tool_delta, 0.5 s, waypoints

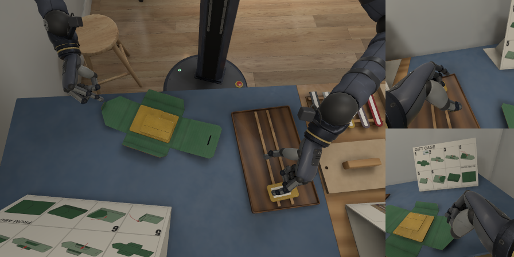R -268 604 330, 63 69 -35, -37 -13 -92, 0, tips 21 44 80, 17 47 124, 6 43 74, -10 40 66, -23 39 60. L 217 609 109, -58 82 -6, -11 0 99, 55, tips 15 1 124, 15 -94 125, 6 -44 74, -10 -41 66, -21 -39 59. Base. Camera 1501, 1 93 36, 100 -1 0

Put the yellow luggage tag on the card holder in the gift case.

R500500500t500500500i500501501m500500500r500500500l500500500 L455461467506500492501t500500501i500500500m500500499r500500500l500500500 B500500500
